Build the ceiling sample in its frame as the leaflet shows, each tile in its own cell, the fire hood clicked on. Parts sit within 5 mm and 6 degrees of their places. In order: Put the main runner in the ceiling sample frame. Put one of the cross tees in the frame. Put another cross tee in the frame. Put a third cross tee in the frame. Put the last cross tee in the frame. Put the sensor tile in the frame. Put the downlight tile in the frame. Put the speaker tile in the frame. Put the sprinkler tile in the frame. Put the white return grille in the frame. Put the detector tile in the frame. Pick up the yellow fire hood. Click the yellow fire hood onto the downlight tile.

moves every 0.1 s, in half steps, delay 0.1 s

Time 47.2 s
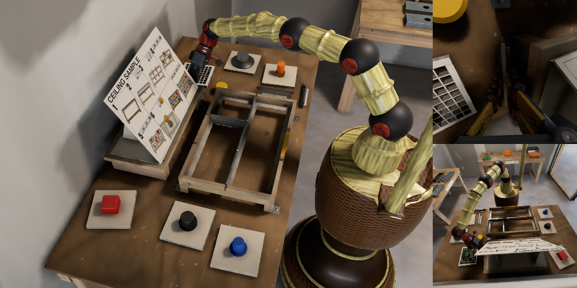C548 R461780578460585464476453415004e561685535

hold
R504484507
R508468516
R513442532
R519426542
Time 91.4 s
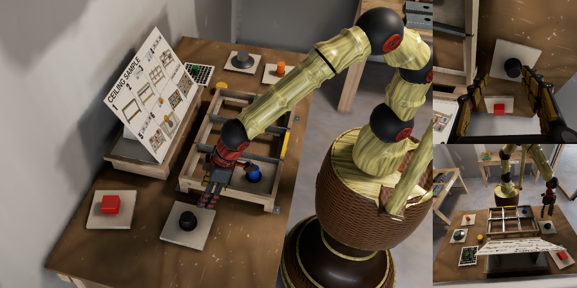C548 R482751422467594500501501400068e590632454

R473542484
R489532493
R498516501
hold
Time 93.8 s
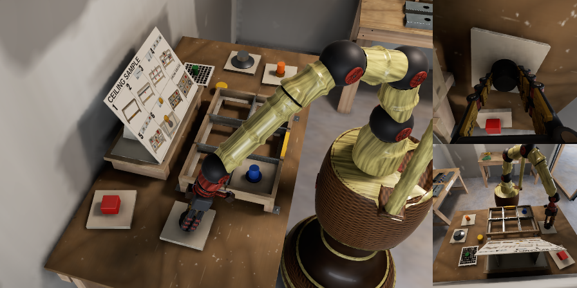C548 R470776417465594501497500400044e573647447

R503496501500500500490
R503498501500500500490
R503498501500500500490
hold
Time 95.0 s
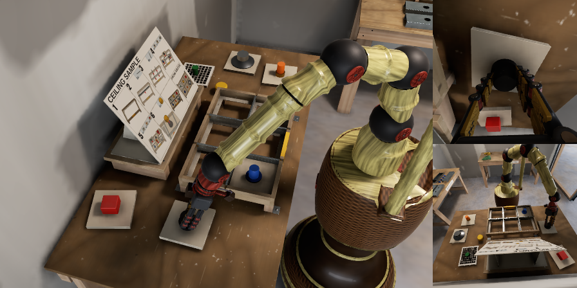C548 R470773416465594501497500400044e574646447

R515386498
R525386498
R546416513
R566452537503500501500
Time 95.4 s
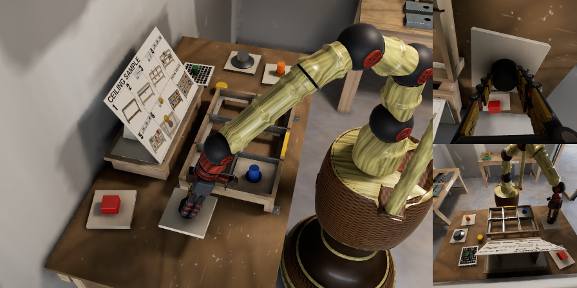C548 R472752416465594501497500400044e583637450

R564482571
R547490598503498501500
R534496614
R528498617503500501500
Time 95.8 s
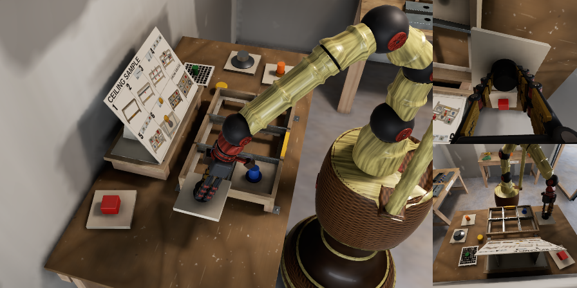C548 R484746428464593502498501400044e596630458

R526498616
R523496615504502500500
R521494617504500500500
R521494617
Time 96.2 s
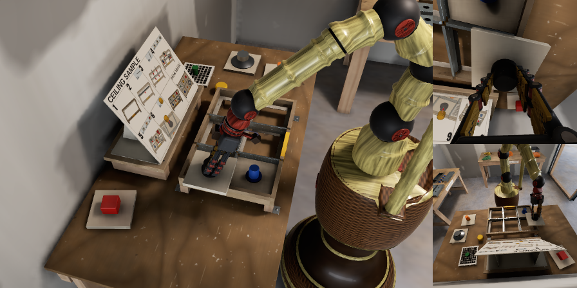C548 R489747452464593502498502400044e603627465

R522496618504500502500
R521496617
R522498614
R520498610504500500500
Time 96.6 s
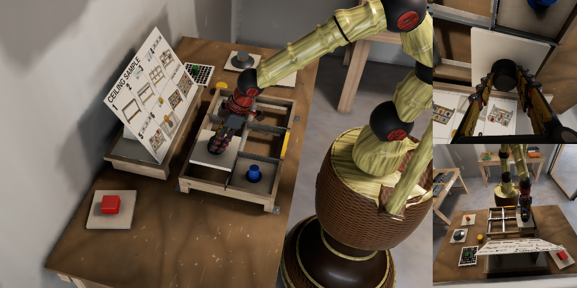C548 R494746476463593503499503400044e608626470

R518502604
R516504594
R513508570504502502500
R509510544
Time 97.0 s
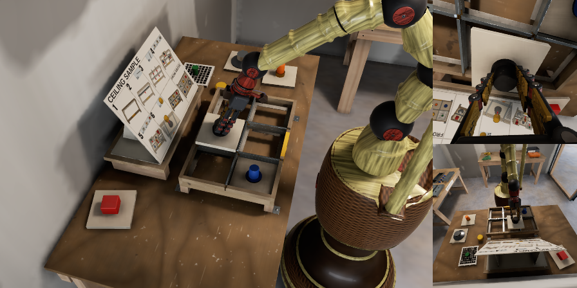C548 R497747497463593504499504400044e609626475

R507506519
Re500520500
hold
hold
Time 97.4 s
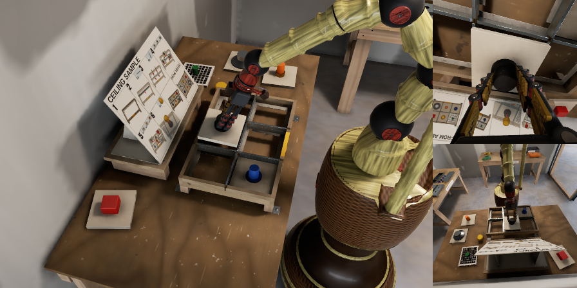C548 R499749503462592506498506400044e609627476

R501500502
R499506503
R499512503
R503514501
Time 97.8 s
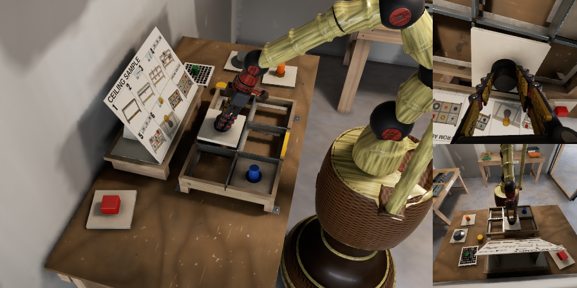C548 R498750503462592506498506400044e608628476

R504510500500500500500
R507506496
R506506499497500499500
R503512501496500498500
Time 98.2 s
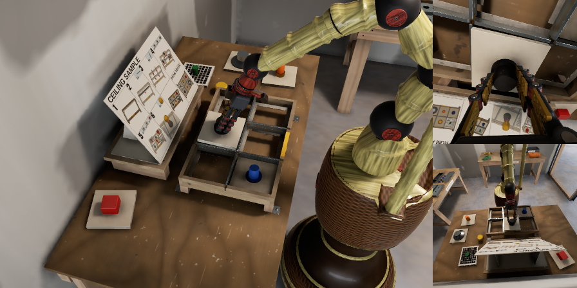C548 R498753503463593506498506400044e607628476

R499518506492500495500
R496524509491500494500
R498526508493500497500
R500524504
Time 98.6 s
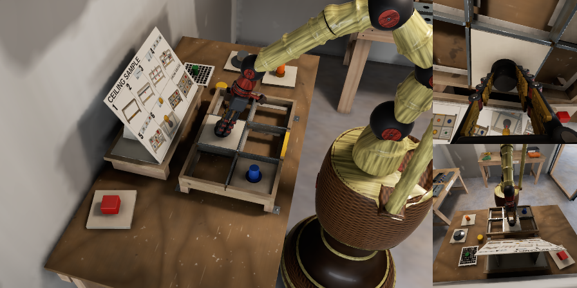C548 R498758503466594502498501400044e603630478

R504518500
R504512500
R503506501
hold
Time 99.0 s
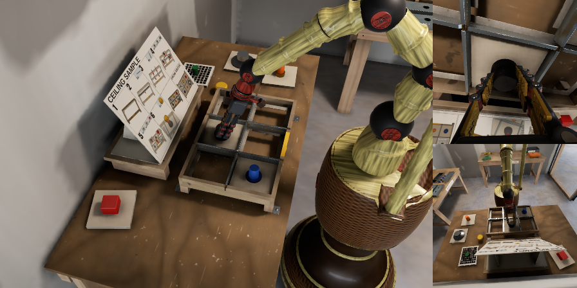C548 R498763503466594501498501400044e600632479

hold
hold
R503496501500500500518
R503498501
hold
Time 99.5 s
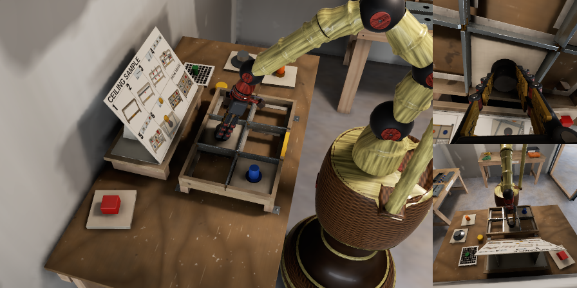C548 R498763503466594501498500400044e600632479

hold
hold
hold
hold
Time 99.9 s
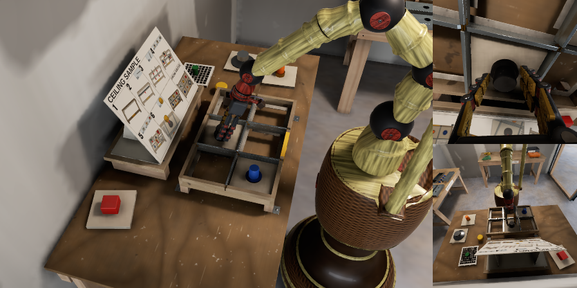C548 R498763503466594501498501400062e600632479

hold
R501480502500500500516
R502462503
R505440516500502500500
R510434534500506500500
R515446566500512500500
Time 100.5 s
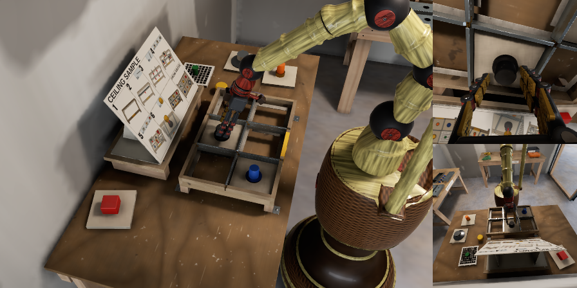C548 R498757504466594501498501400063e603630478

R522470595499518498500
R524486610499520498500
R525492614499520498500
R526496613500522500500
